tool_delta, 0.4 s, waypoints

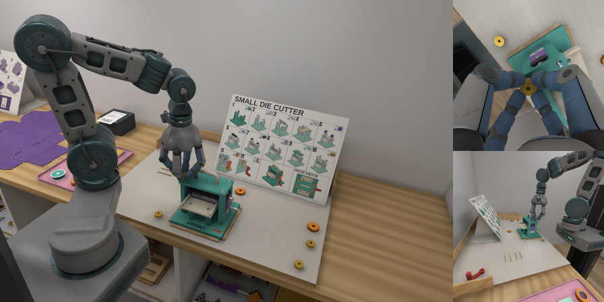R -101 531 738, 1 100 0, 99 -1 -16, 18, tips 0 -19 156, 18 0 156, 0 18 156, -19 0 156. Base. Camera 711, 2 52 85, 100 -5 0

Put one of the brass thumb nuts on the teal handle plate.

R501501506500500500485t500509495i484500492m502484492r514500493 B500500500
